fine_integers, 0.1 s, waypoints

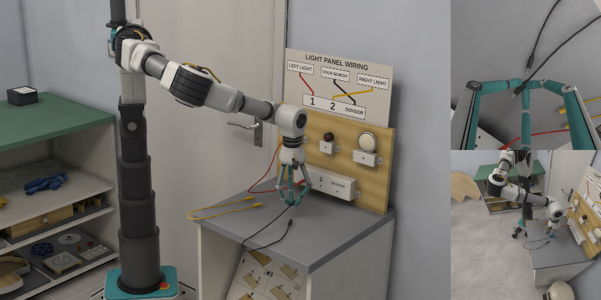R 517 -413 62, 4 4 -100, -82 57 -1, 6, tips 0 -14 198, 4 4 198, -7 4 197. Base. Camera 101 -2185 927, 10 93 -35, 99 -11 0
51737,-41317,6235,-14275,27347,214,600,0,-1424,19832,409,384,19756,-725,413,19730,0,0,0

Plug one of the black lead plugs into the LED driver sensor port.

57544,-39962,6784,-13923,27300,312,0,0,-108,19353,-175,-709,19332,-290,-305,19490,23,47,8
